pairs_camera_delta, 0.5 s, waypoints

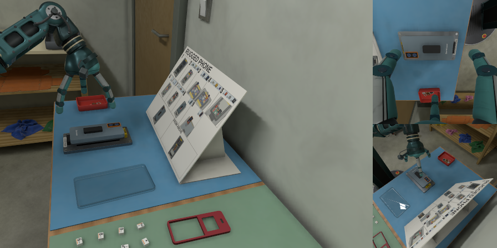R -307 -72 811, -9 86 50, -99 -14 8, 148, tips 0 -84 152, 73 42 153, -73 42 153. Base. Camera 498, 9 -86 -49

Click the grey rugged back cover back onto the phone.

position x=-20 y=-30 z=-28 rotation rx=-0.2 ry=-0.2 rz=+0.2 grip=-1 thumb thumb_x=+0 thumb_y=+0 thumb_z=+0 index index_x=+0 index_y=+0 index_z=+0 middle middle_x=+0 middle_y=+0 middle_z=+0 | base forward=+0 left=+0 turn_left=+0.0
